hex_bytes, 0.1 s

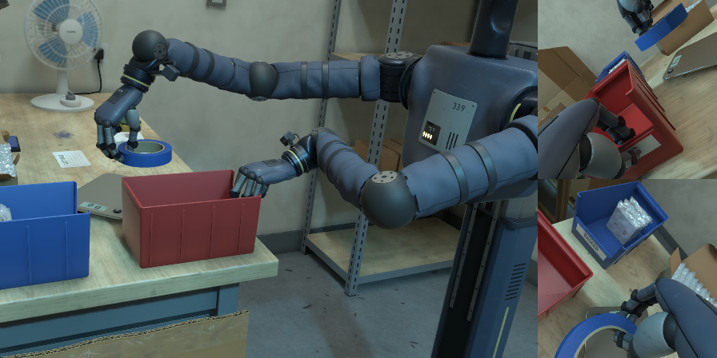R -262 402 1143, 15 98 13, -74 19 -65, 11, tips 16 34 124, 24 60 125, 7 60 125, -10 43 56, -22 41 51. L -13 487 1104, -36 91 -19, 81 41 42, 0, tips 15 -37 124, 23 -52 125, 6 -52 125, -10 -43 56, -22 -42 51. Camera 546, 3 35 94, 100 -10 0

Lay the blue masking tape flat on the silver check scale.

70783C888809806815FFF800800800800800800800800800800800800800800800800800800800800800FFF800800800800800800800800800800800800800800800
